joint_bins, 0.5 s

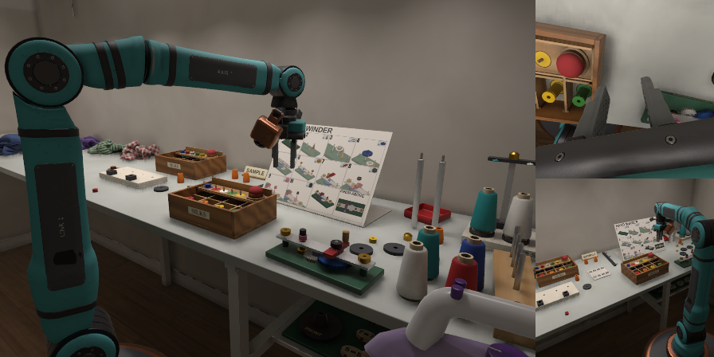R joints -1 -3 100 0 83 137, 624 10 991, 0 0 -100, 69 -72 -1, 38. Base. Camera 62 -814 1220, 51 82 -26, 85 -53 -1

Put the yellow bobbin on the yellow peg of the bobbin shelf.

159 153 104 128 127 85 88 128 128 128
